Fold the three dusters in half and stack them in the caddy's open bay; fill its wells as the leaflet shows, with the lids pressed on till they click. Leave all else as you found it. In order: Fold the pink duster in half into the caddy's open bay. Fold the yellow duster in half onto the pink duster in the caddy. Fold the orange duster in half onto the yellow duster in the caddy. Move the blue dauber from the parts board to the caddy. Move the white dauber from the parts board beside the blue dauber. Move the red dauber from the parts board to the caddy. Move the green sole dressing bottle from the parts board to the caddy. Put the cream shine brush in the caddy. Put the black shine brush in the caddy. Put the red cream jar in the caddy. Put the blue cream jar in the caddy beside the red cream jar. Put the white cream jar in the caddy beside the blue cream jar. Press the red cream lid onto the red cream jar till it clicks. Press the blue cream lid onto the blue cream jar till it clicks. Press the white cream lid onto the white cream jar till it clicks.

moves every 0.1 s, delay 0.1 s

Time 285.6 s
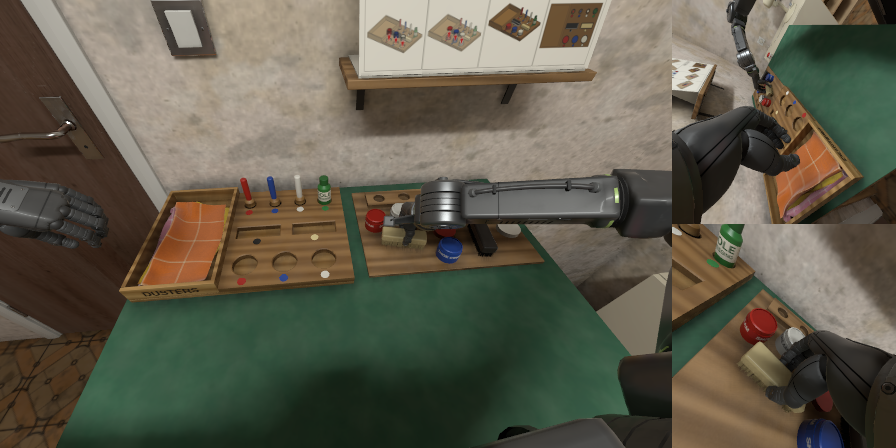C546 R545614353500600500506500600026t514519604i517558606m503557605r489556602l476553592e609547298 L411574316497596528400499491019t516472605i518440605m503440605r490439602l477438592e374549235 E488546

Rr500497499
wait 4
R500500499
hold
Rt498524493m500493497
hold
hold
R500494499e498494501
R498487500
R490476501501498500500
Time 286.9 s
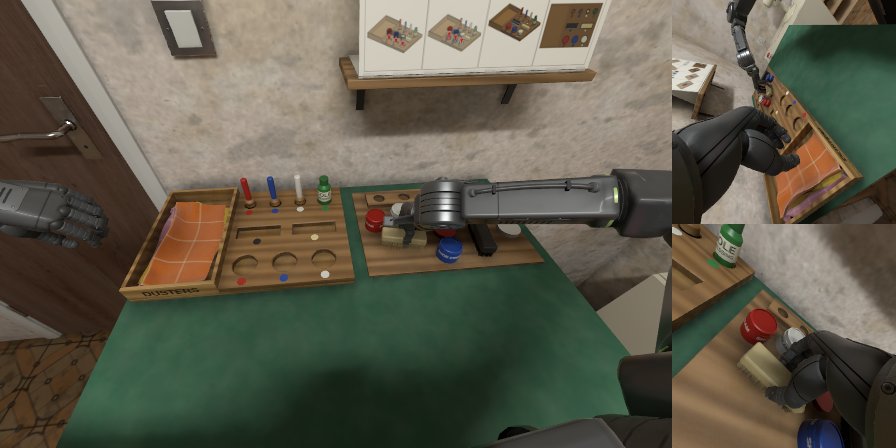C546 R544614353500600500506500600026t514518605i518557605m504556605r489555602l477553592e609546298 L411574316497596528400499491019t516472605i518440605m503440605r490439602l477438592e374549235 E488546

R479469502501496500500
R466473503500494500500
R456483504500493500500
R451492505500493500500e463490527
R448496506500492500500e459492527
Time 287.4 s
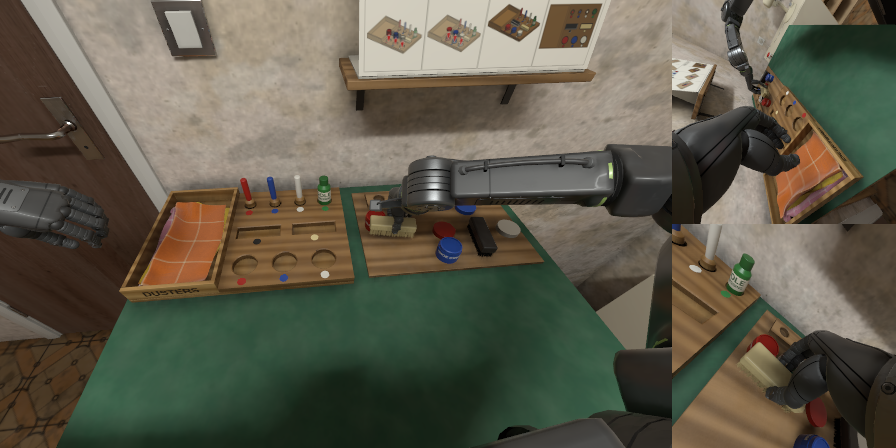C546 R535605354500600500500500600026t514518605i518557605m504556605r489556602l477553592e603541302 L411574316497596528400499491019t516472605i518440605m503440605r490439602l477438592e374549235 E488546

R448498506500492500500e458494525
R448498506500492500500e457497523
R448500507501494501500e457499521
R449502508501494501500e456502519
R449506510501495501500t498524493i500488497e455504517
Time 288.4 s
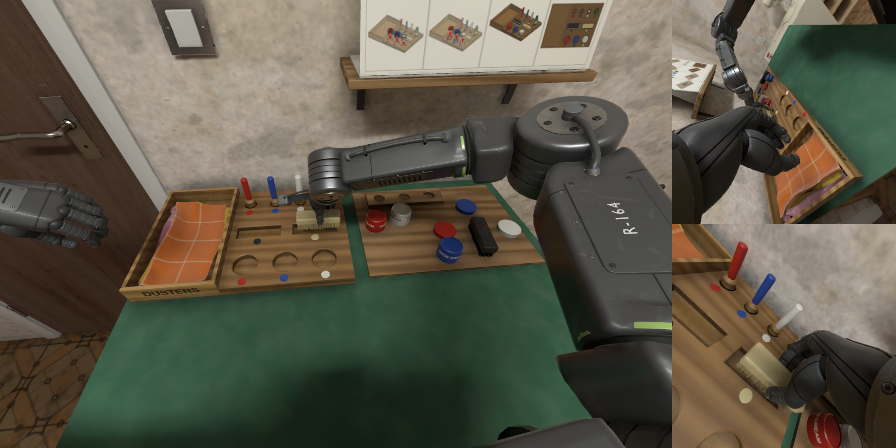C546 R494607362500600499484501599026t513518605i518557606m504557605r489556602l477553592e569541319 L411574316497596528400499491019t516472605i518440605m503440605r490439602l477438592e374549235 E488546

hold
hold
R501500499
hold
hold
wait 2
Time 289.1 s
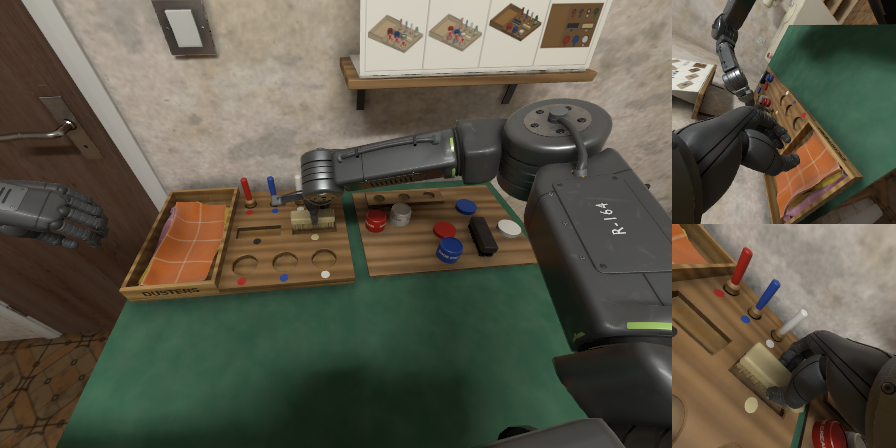C546 R492607362500600500483500599026t513518605i518557606m504557605r489556602l477553592e567542319 L411574316497596528400499491019t516472605i518440605m503440605r490439602l477438592e374549235 E488546

hold
hold
R502499499
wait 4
R501501500500499500500
R502504499
R502506499
R502506499500499500500
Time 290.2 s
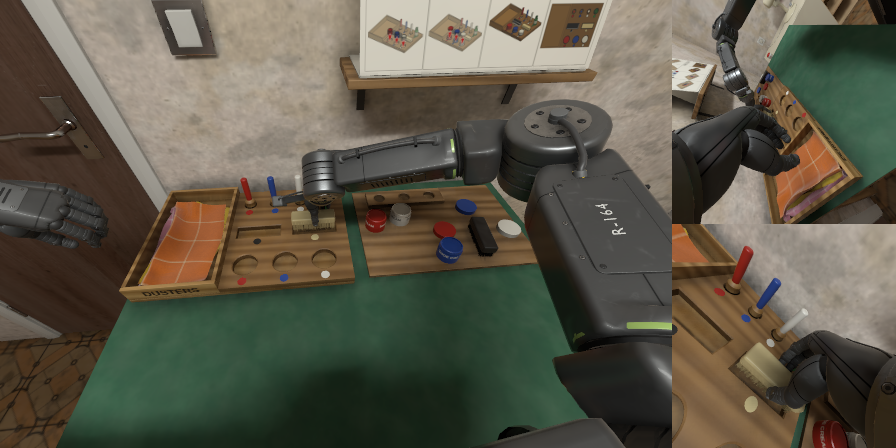C546 R492608362500600500483500598026t513518605i518557606m504557605r489556602l477553592e567542319 L411574316497596528400499491019t516472605i518440605m503440605r490439602l477438592e374549235 E488546

R502506499
R501506499
R501507499
R501507499
R501507499
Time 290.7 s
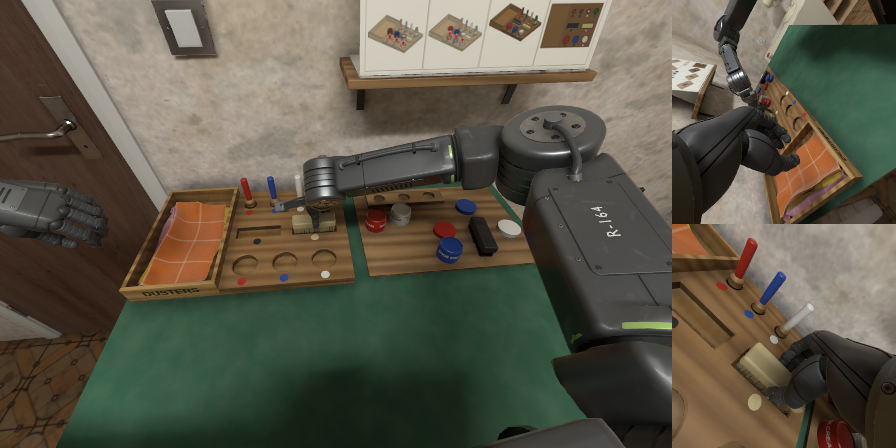C546 R492611362500600500482500598026t513518605i518557606m504557605r489556602l477553592e567544320 L411574316497596528400499491019t516472605i518440605m503440605r490439602l477438592e374549235 E488546

R501507499
R501506499
R501504499
hold
R501499499
hold
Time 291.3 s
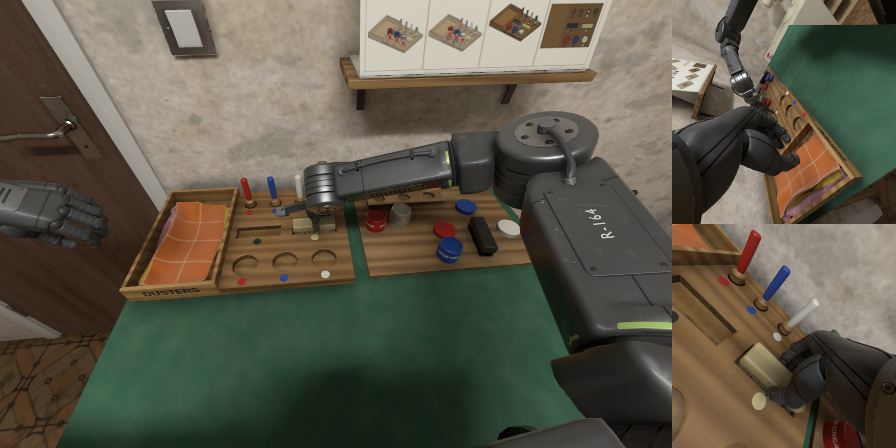C546 R492613362500600500482500598026t513518605i518557606m504557605r489556602l477553592e567545320 L411574316497596528400499491019t516472605i518440605m503440605r490439602l477438592e374549235 E488546

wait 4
Rt499518495i499491498m500494498r501498500
Rt499506499i500497499m500498499r500499500l500499500
Rt500499500i500501500m500501500r500501500l500501500
Rt500499500i500501500m500501500r500501500l500502500
Rt500499500i500502500m500502500r500502500l500503500
Rt500498500i500502500m500502500r500503500l500503500
Rt499495500i500506500m500506500r500507500l500507500
Rt499492500i500510500m500510500r500511500l499515500
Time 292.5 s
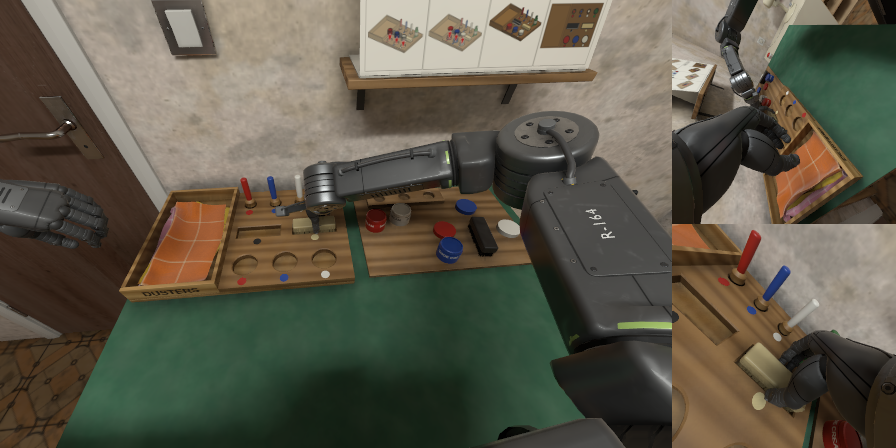C546 R492613362500600500482500598032t514515605i518560606m503559605r489559602l477556592e567545320 L411574316497596528400499491019t516472605i518440605m503440605r490439602l477438592e374549235 E488546

Rt499491500i500512500m500512500r500512500l499517500
Rm500509500r500510500l501513499
Rt500497500l501506499
hold
R502498499i499500500
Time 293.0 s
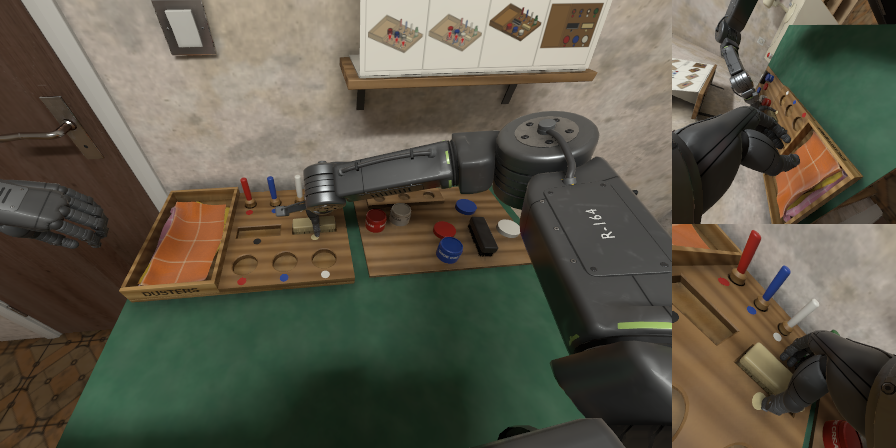C546 R492613362500600500482500598054t513506605i518573606m503572605r489573602l477574592e567545320 L411574316497596528400499491019t516472605i518440605m503440605r490439602l477438592e374549235 E488546

R502493499
R503485499
R512474498500497500500
R521467496500494501500
R520473496500494501500
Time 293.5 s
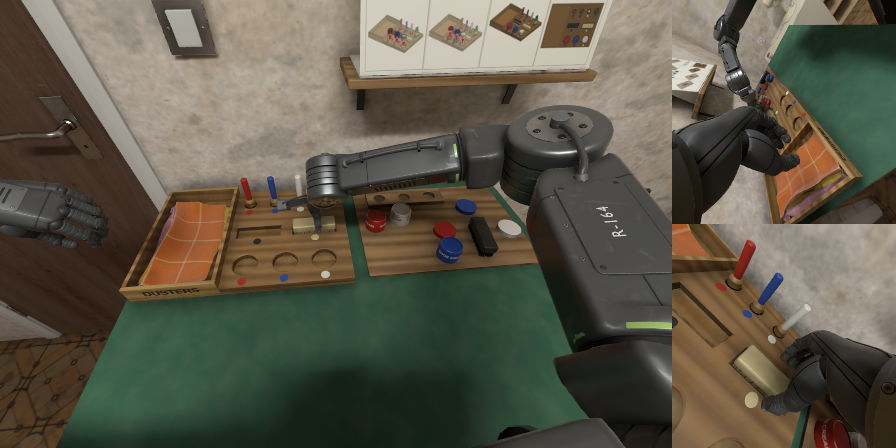C546 R494608362500600500480500598054t513506605i517573606m503572605r489573602l477574592e569543319 L411574316497596528400500491019t516472605i518440605m503440605r490439602l477438592e374549235 E488546

R513485497
R505495499
hold
hold
hold
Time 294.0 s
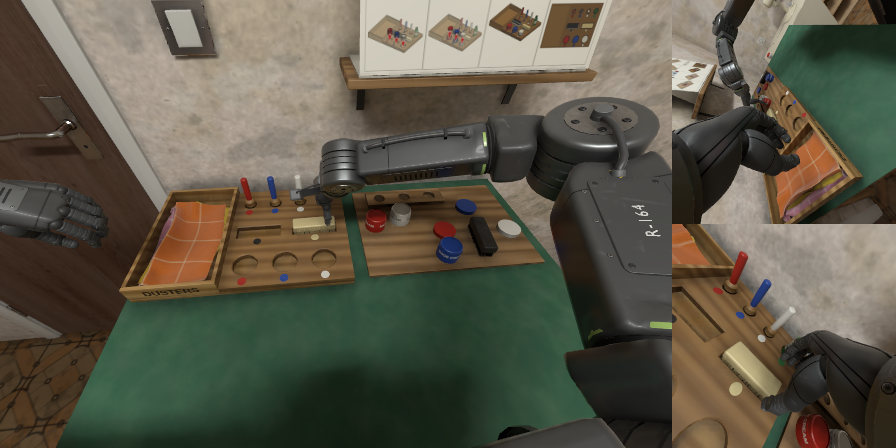C546 R498603361499600500476500597054t513506605i517573606m503572605r489573602l477574592e576540317 L411574316497596528400500491019t516472605i518440605m503440605r490439602l477438592e374549235 E488546

R518497497500493499500
R535496496500486499500e538496486
R551495495500480499500e554498478
R557496495499479500500e557500473
R558496495499478500500e556502469
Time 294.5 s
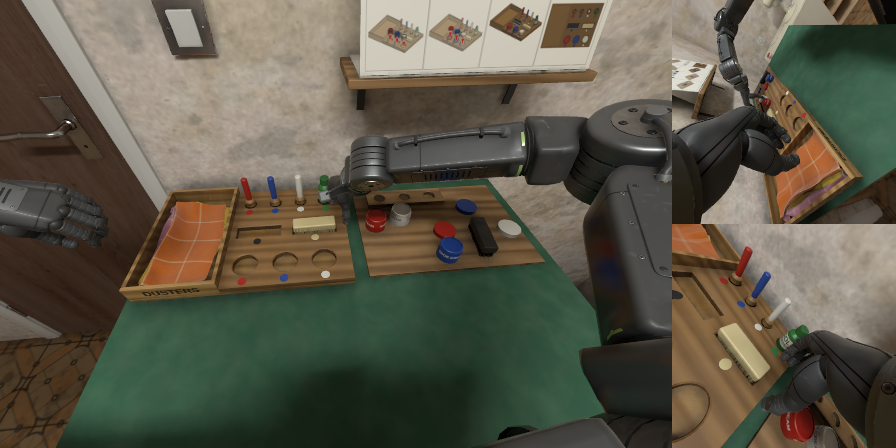C546 R512601360501600500458500591054t513506605i517573606m503572605r489573602l477574592e590540311 L411574316497596528400500491019t516472605i518440605m503440605r490439602l477438592e374549235 E488546

R558496495499479500500
R558496495500478500500
R558496495500479500500
R558497496500478500500
R558497496500478500500
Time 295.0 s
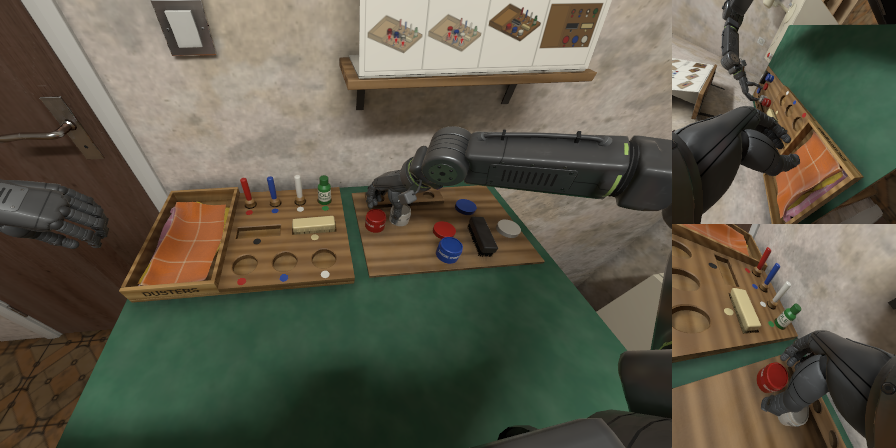C546 R536600358500600500433500574054t513506605i517573606m503572605r489573602l477574592e610543296 L411574316497596528400500491019t516472605i518440605m503440605r490439602l477438592e374549235 E488546

R556499496500478500500
R554501495500478500500
R552503495500478500500
R552503496500478500500
R552504496500478500500
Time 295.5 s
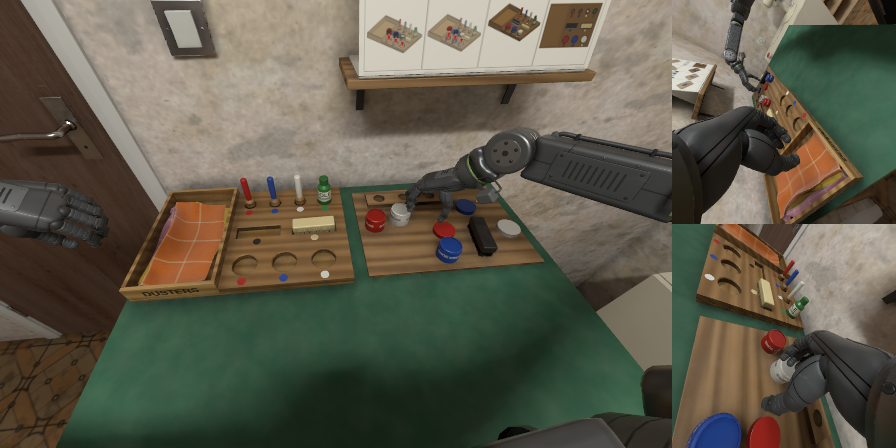C546 R556600356500600500415500552054t513506605i517573606m503572605r489573602l477574592e618548286 L411574316497596528400499491019t516472605i518440605m503440605r490439602l477438592e374549235 E488546

R552503496500478499500
R552503496500478499500e502501495
R552504496500478499500
R550504497500478500500
R546506497500480500500
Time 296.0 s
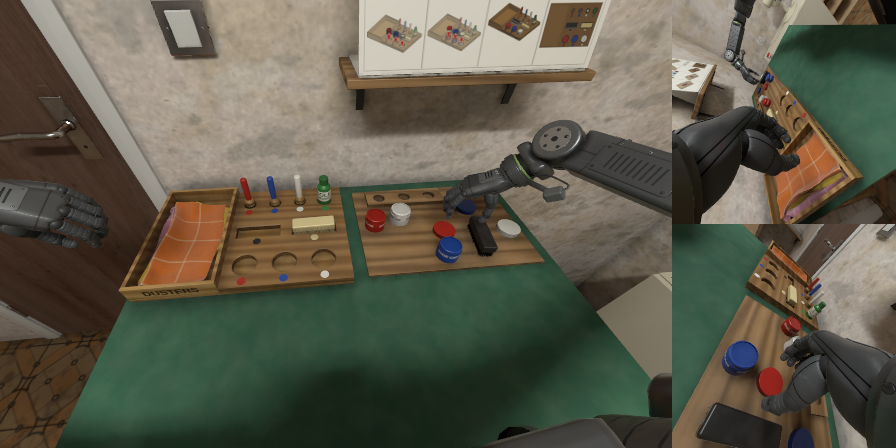C546 R580602354500600500402500520054t513506605i517573606m503572605r489573602l477574592e621550281 L411573316497596528400499491019t516472605i518440605m503440605r490439602l477438592e374549235 E488546

R536510498500486499500
R526513498500492499500
R515510499
hold
hold
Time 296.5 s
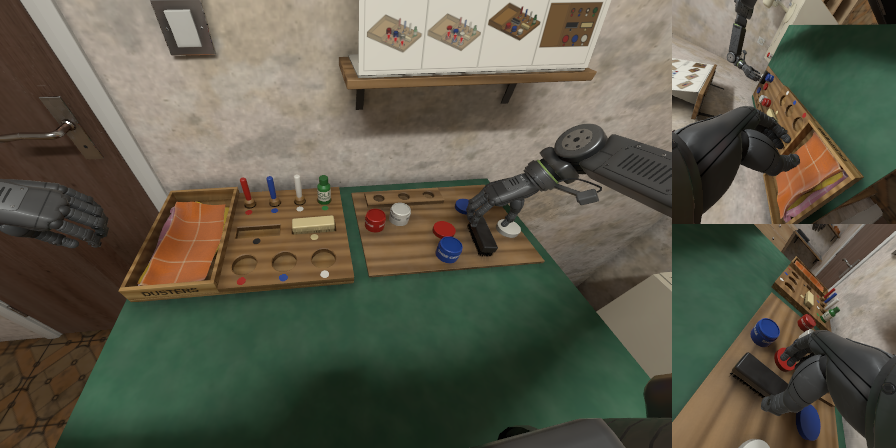C546 R591606354500600500400500507054t513506605i517573606m503572605r489573602l477574592e620551282 L411573316497596528400499491019t516472605i518440605m503440605r490439602l477438592e373549235 E488546

hold
R499500499
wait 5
R499499499
hold
hold
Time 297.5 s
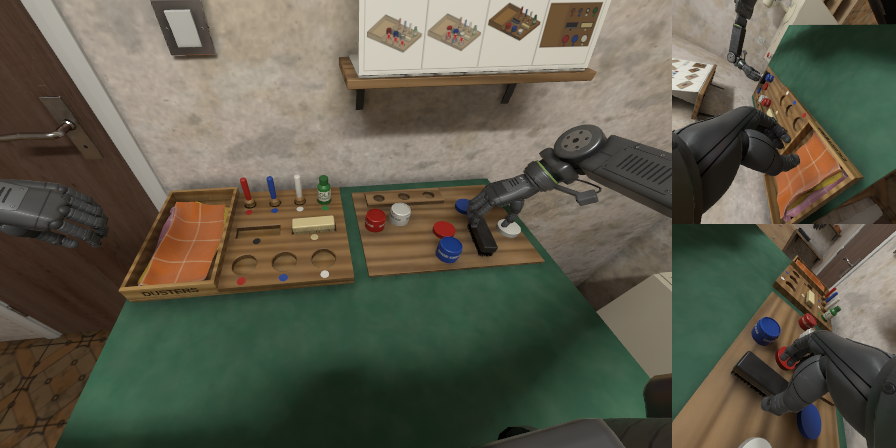C546 R591606354500600500400500507054t513506605i517573606m503572605r489573602l477574592e620551282 L411573316497596528400499491019t516472605i518440605m503440605r490439602l477438592e373549235 E488546

R499499499
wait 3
R500504499
R500508499
R500515499
R499518499
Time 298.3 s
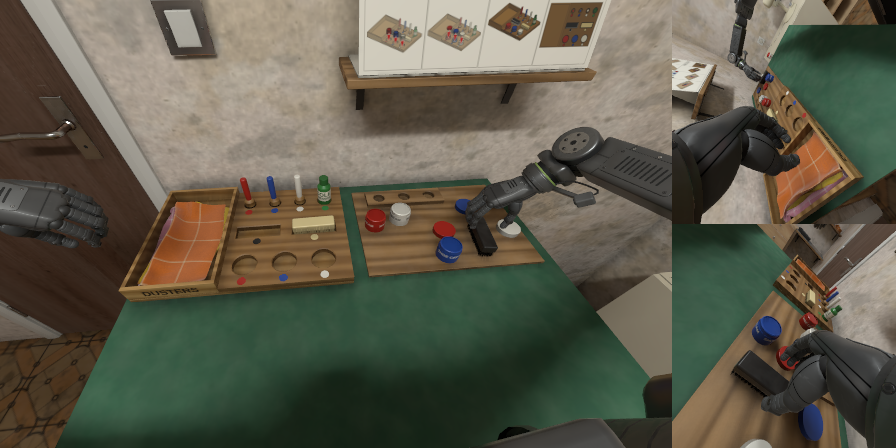C546 R590609354500600500400500507054t513506605i517573606m503572605r489573602l477574592e620552283 L411573316497596528400499491019t516472605i518440605m503440605r490439602l477438592e374549235 E488546

R499517499
R499513499
R500507499
hold
R500501499
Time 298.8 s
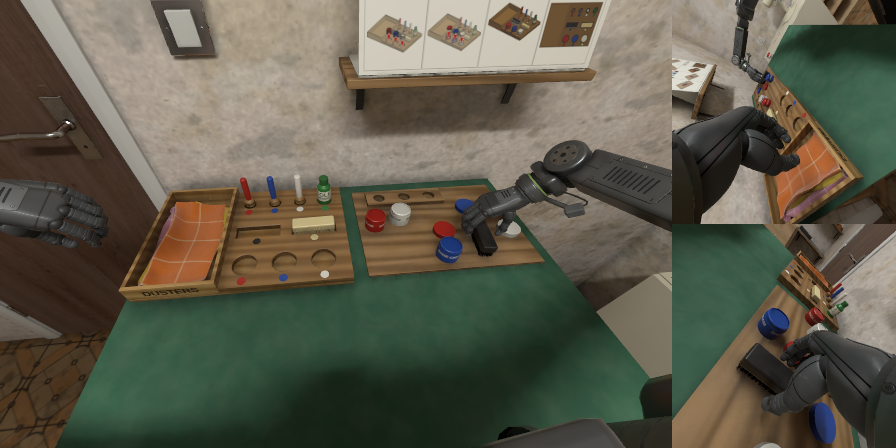C546 R590614354500600500400500507054t513506605i517573606m503572605r489573602l477574592e620553284 L411573316497596528400499491019t516472605i518440605m503440605r490439602l477438592e374549235 E488546

hold
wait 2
Rt500501500m500497500r500497500l500499500
Rt500503500i500497500m500495500r500495500l500497500
Rm500495500l500497500
Rt500503500m500495500r500495500l499500499
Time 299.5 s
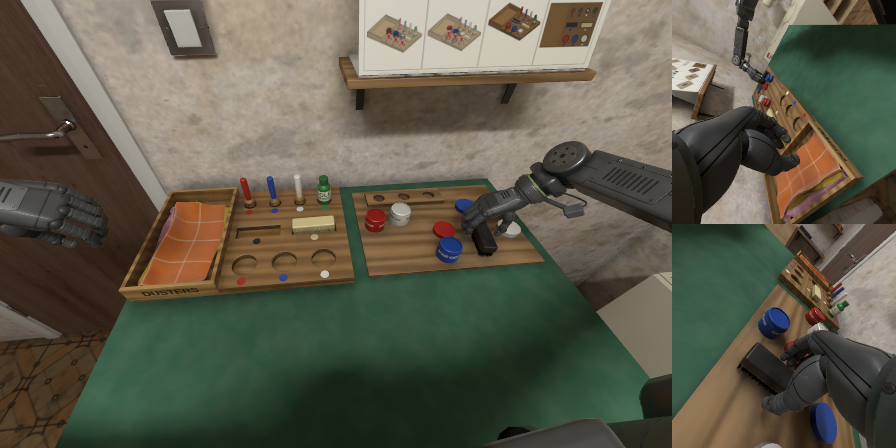C546 R590614354500600500400500507052t513506605i517572606m503570605r489571602l477571593e620553284 L411573316497596528400499491019t516472605i518440605m503440605r490439602l477438592e374549235 E488546

Rt500503500i500497500m500495500r500495500l499502498
Rt500503500i500497500m500495500r500495500
Rt500504500i500496500m500495500r500495500l500506498
Rt500504500i500495500m500495500r500495500l500506499
Rt500504500i500494500m500495500r500495500
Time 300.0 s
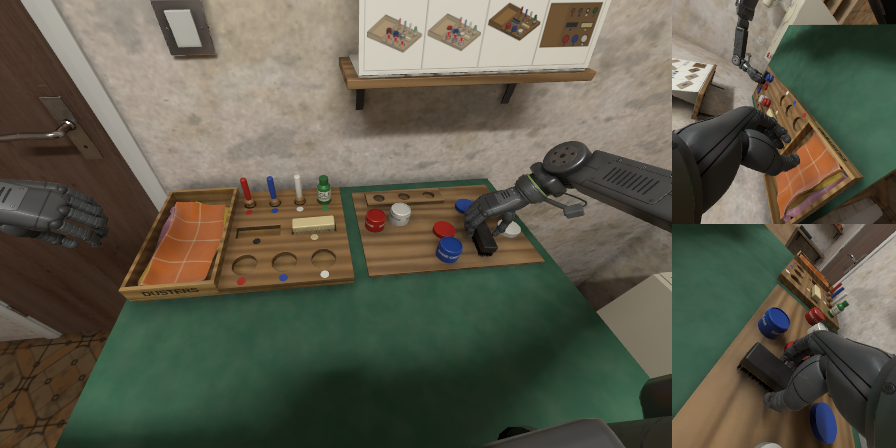C546 R590614354500600500400500507040t513511605i517567606m503562605r490563602l477573592e620553284 L411573316497596528400499491019t516472605i518440605m503440605r490439602l477438592e374549235 E488546

Rt500505500i500494500m500495500r500494500
R500499499t500505500i500493500m500494500r500494500
Rt500505500i500493500m500494500r500494500
Rt499500500i500493500m500500499r500494500
Ri500493499r500500499
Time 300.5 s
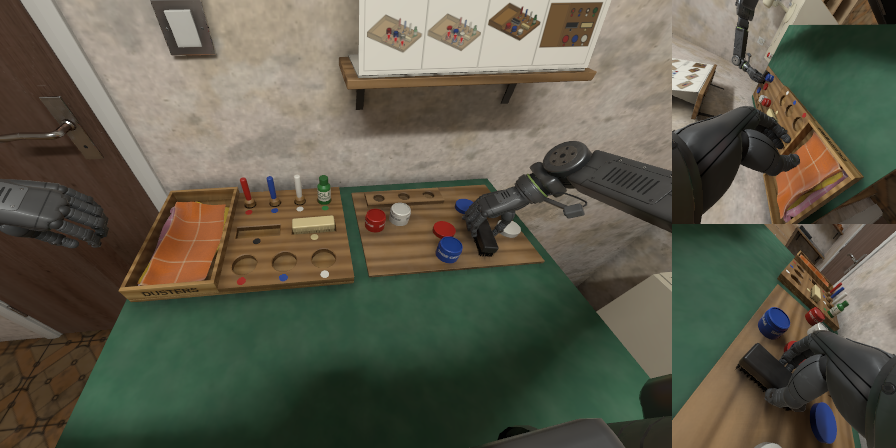C546 R590614354500600500400500507029t513515605i517558606m503557606r489556603l477576591e620553284 L411573316497596528400499491019t516472605i518440605m503440605r490439602l477438592e374549235 E488546

Rt500508499i500496499m500497499r500498499l500499500
Rt501519496i500494498m500494499r500498499
Rt502527493i500490497m500492498l500498501
Ri500488496
Rt501525493i500487496m500492498r501496499
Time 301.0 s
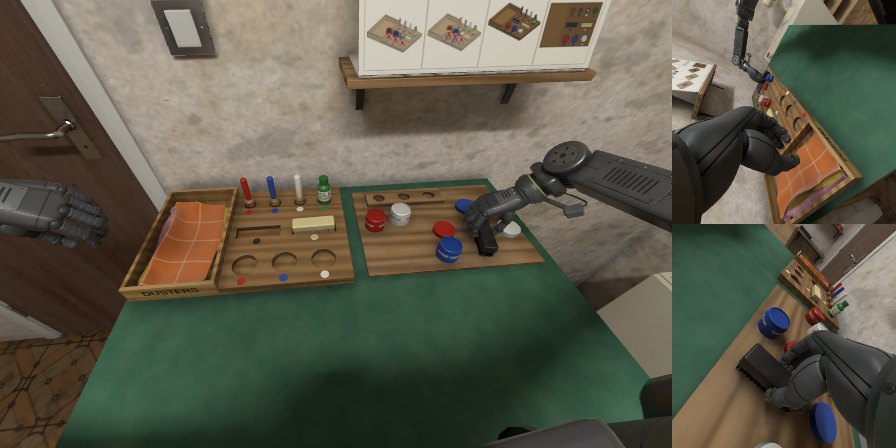C546 R590614354500600500400500507027t514516605i517556606m503555605r489555602l477574592e620553284 L411573316497596528400499491019t516472605i518440605m503440605r490439602l477438592e373549235 E488546

Rm501492497l501500500
Rl500501500
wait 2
R500492499
R498484499500501500500
R491471499500504500500
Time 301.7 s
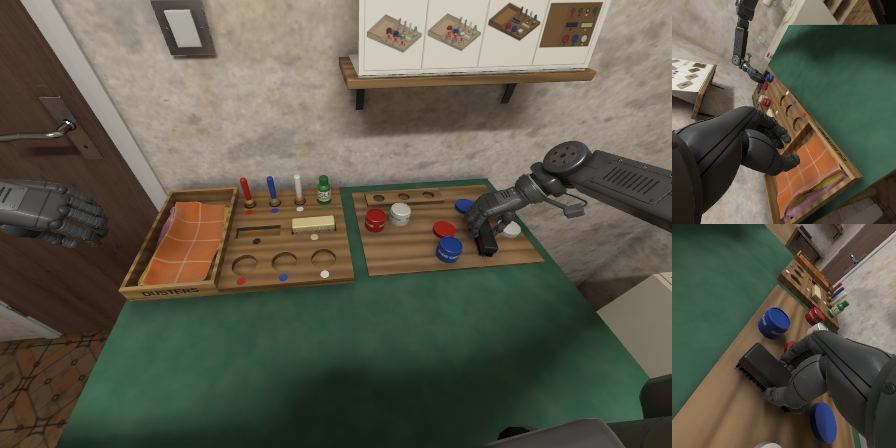C546 R590613354500600500400500507026t514516605i518556606m504555605r490554602l477574592e620553283 L411573316497596528400499491019t516472605i518440605m503440605r490439602l477438592e373549235 E488546

R480464499500509500500
R465468499500514501500e503491493
R453480499500518500500e502492496
R444491499500520500500e499493501
R440496499500521500500
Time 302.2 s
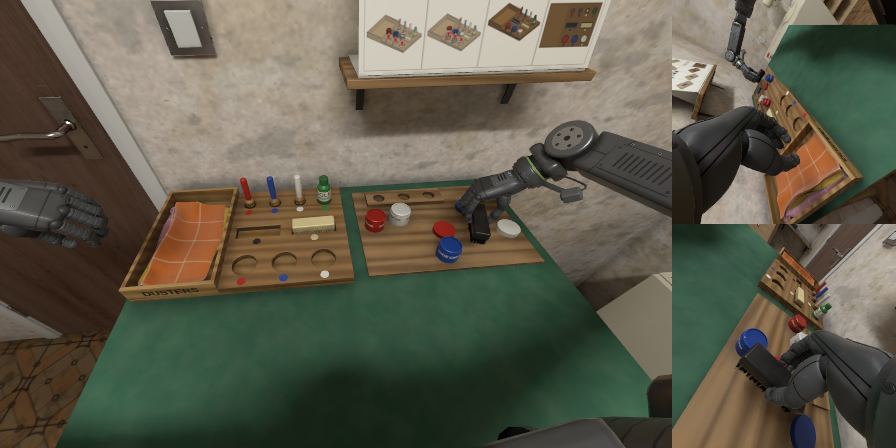C546 R581603354500600500402500521026t514516605i518556606m504555605r490554602l477574592e621550281 L411574316497596528400499491019t516472605i518440605m503440605r490439602l477438592e373549235 E488546

R438498499501521501500
R438498499501521501500
R438498498501521501500
R438498498500521501500
R438498499501521501500e477485529
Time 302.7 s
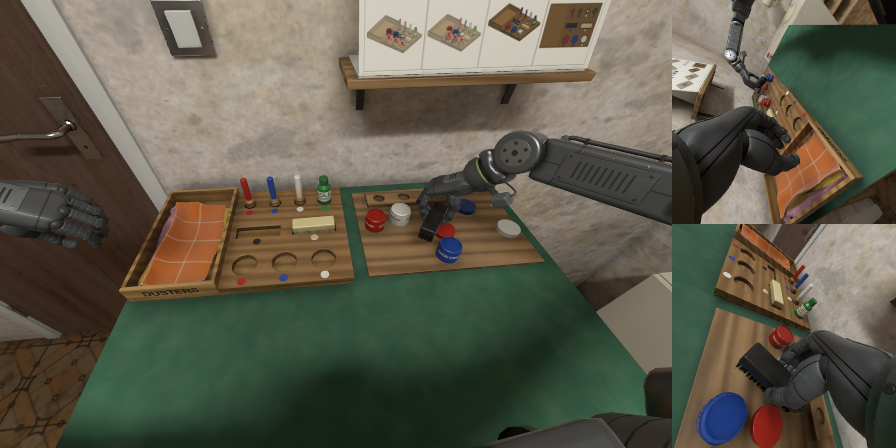C546 R553602355501600500415501552026t514516605i518556606m504555605r490554602l477574592e617547287 L411574316497596528400499491019t516472605i518440605m503440605r490439602l477438592e374549235 E488546

R438498499501521501500
R438498500501520501500
R438499500500519501500
R439500501500518501500
R439500501500518501500e450490537
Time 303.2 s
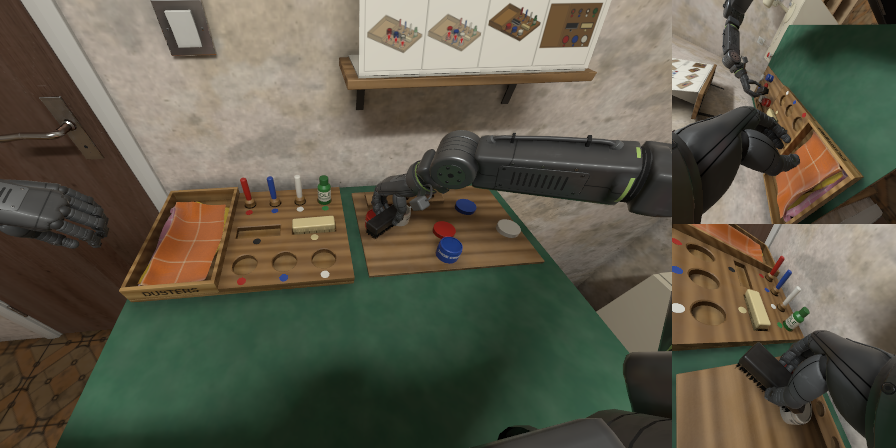C546 R527601355501600500433501574026t514516605i518556606m504555605r490554602l477574592e604541302 L411574316497596528400499491019t516472605i518440605m503440605r490439602l477438592e374549235 E488546

R439500502501518501500
R439500502501517500500
R439500502501517500500
R439500502500517501500e436498525
R440500502500517501500
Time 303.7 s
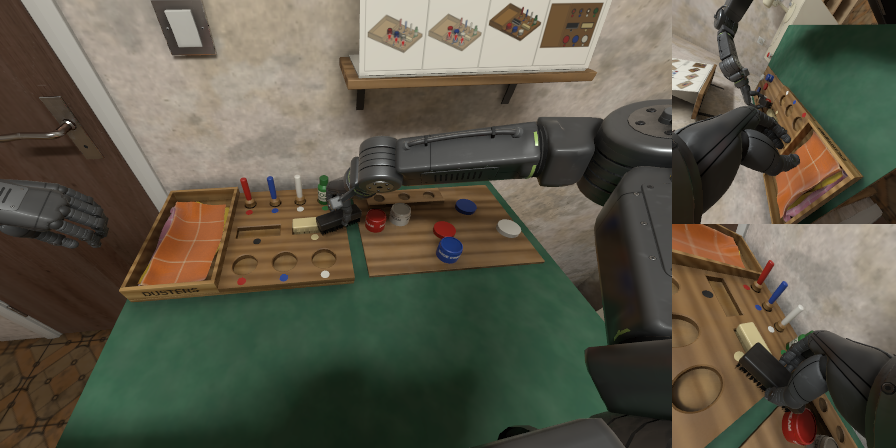C546 R502602357501600500454500589026t514516605i518556606m504555605r490554602l477574592e580539315 L411574316497596528400499491019t516472605i518440605m503440605r490439602l477438592e374549235 E488546

R440500502501517501500
R440500502501516500500t499525493m500491497
R440503502501515500500e429507506
R441507503500512501500e431509501
R444511503500509501500
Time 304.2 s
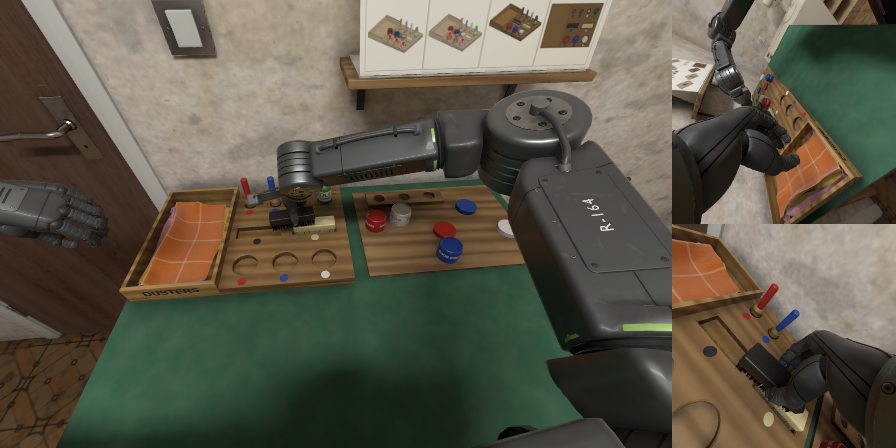C546 R478602359501600500473500596026t514516605i518556606m504555605r490554602l477574592e558540320 L411574316497596528400499491019t516472605i518440605m503440605r490439602l477438592e374549235 E488546

R454512503500506501500
R466510502501504500500
R481506501
hold
hold
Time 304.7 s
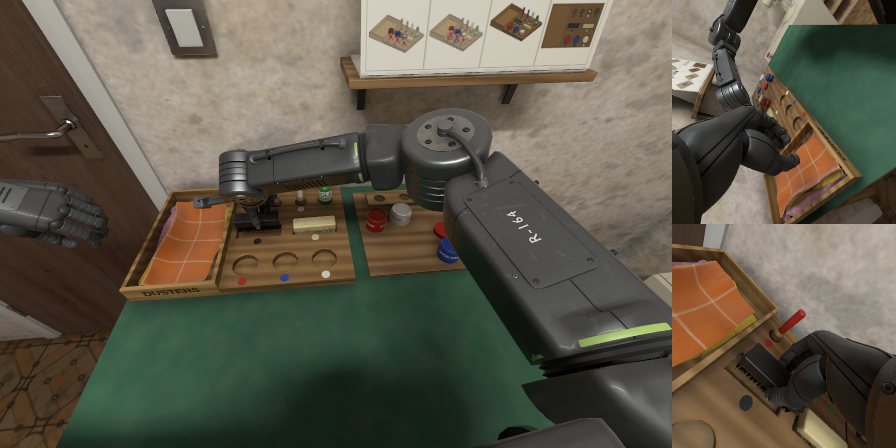C546 R460607360501600500483500599026t514516605i518556606m504555605r490554602l477574592e536545319 L411574316497596528400499491019t516472605i518440605m503440605r490439602l477438592e374549235 E488546

R501500500500500501500
hold
hold
hold
hold
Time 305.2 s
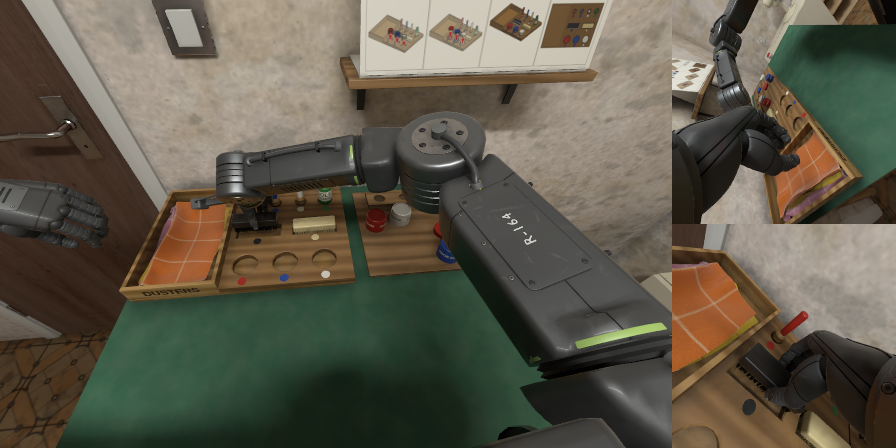C546 R459607361500600500483500599026t514516605i518556606m504555605r490554602l477574592e536545319 L411574316497596528400499491019t516472605i518440605m503440605r490439602l477438592e374549235 E488546

hold
R503499499
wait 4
R502500499
R502502498500499500500
R502504498
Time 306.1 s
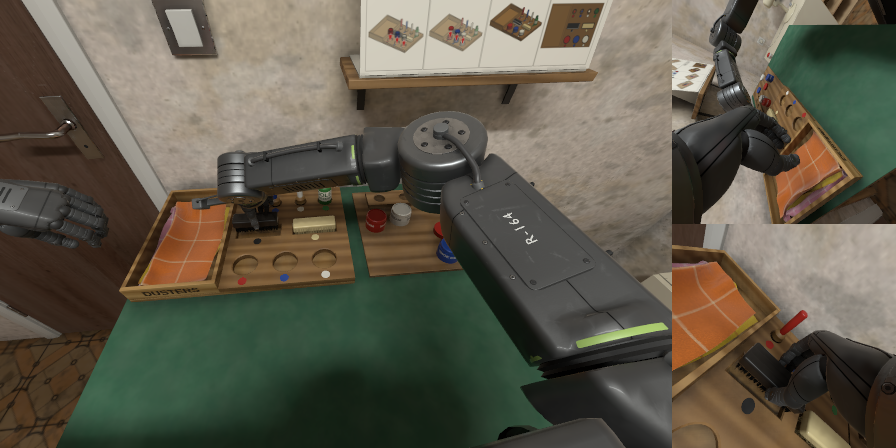C546 R460607360500600500483500598026t514516605i518556606m504555605r490554602l477574592e537545319 L411574316497596528400499491019t516472605i518440605m503440605r490439602l477438592e374549235 E488546

R502506498
R502506498
R502507499
R501506499
R501507499
